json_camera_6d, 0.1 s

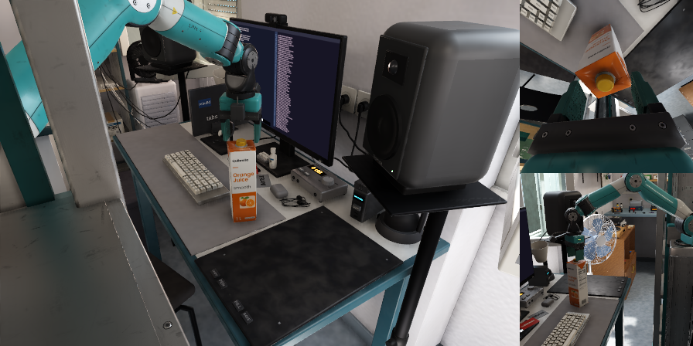R -46 -97 867, 0 87 49, 99 7 -13, 68. Camera 594, 0 -87 -49
{"arm": {"position": [-0.046, -0.097, 0.867], "rotation": [0.146, -0.486, 0.861, 0.989, 0.070, -0.129], "gripper": 0.068}}

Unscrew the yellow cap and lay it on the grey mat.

{"arm": {"position": [-0.046, -0.097, 0.867], "rotation": [0.335, -0.464, 0.820, 0.942, 0.162, -0.293], "gripper": 0.067}}
